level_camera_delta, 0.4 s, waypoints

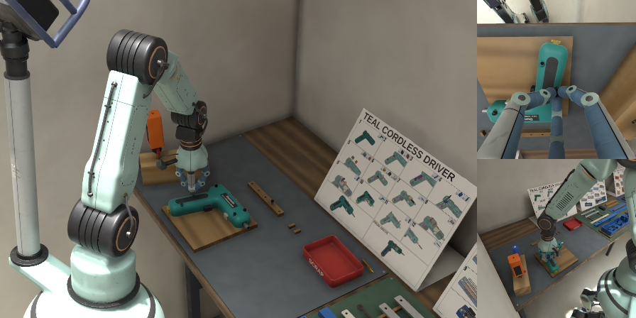R -127 1195 1479, 0 100 1, -1 -1 100, 5, tips 0 -9 146, 10 6 148, -8 6 147. Base. Camera 1263, 0 59 80, 100 0 0

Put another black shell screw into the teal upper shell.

R500502500499500501495t500503499i494497498m505497498 B500500500
